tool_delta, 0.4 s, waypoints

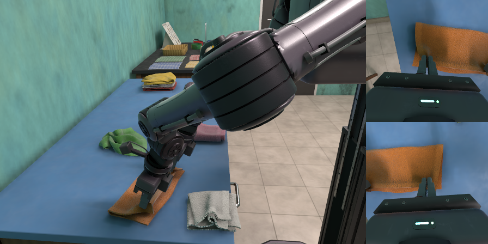R -58 483 736, -34 93 12, 33 0 94, 2. L -122 484 574, -34 93 12, 33 0 95, 5. Base. Camera 1285, -2 41 91, 100 4 0

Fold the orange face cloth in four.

R489500507498498503498 L488500505498497503502 B500501500
